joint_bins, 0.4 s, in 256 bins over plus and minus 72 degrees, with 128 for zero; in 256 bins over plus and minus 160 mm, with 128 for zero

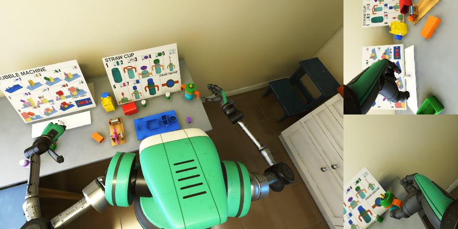R joints 35 59 -36 112 45 -15 98, 594 -139 923, 32 92 -24, 94 -33 -1, 81, tips 15 -1 124, 21 95 125, 4 95 125, -13 95 122, -27 93 108. L joints 92 140 -91 116 109 -32 -73, 281 645 911, 24 56 -80, -90 43 3, 39, tips 15 -9 125, 15 -84 125, 6 -43 74, -10 -40 66, -22 -39 59. Torso joints 186. Base. Camera -17 16 1849, 44 3 -90, 8 -100 0

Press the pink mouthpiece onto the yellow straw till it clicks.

128 128 128 128 128 128 128 217 128 128 128 128 128 128 128 128 128 128 128 128 128 128 128 115 136 117 126 142 151 118 104 128 128 128 128 128 128 128 128 128 128 128 128 128 128 128 128 128 128 128
